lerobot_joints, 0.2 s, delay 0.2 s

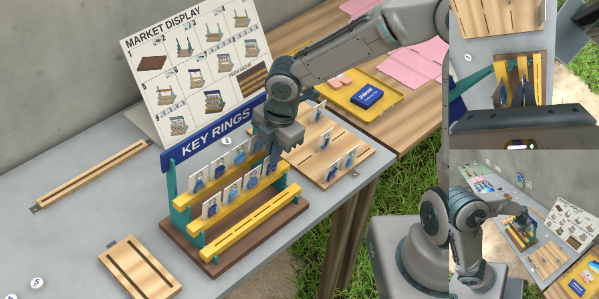R joints 81 15 51 124 -16 44 -59, 381 -227 957, 5 -3 -100, -64 77 -5, 3. Torso joints 479. Base. Camera 516 672 1895, -2 -70 -71, -100 3 0
{"j1.pos": 81.2, "j2.pos": 14.9, "j3.pos": 51.3, "j4.pos": 124.5, "j5.pos": -16.4, "j6.pos": 43.8, "j7.pos": -59.2, "grip.pos": 3, "t1.pos": 479.5, "forward.pos": 0.0, "left.pos": 0.0, "turn_left.pos": 0.0}

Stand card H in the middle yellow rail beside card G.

{"j1.pos": 77.9, "j2.pos": 16.3, "j3.pos": 49.7, "j4.pos": 123.7, "j5.pos": -19.8, "j6.pos": 44.7, "j7.pos": -55.3, "grip.pos": 0, "t1.pos": 479.4, "forward.pos": -0.1, "left.pos": 0.0, "turn_left.pos": 0.0}
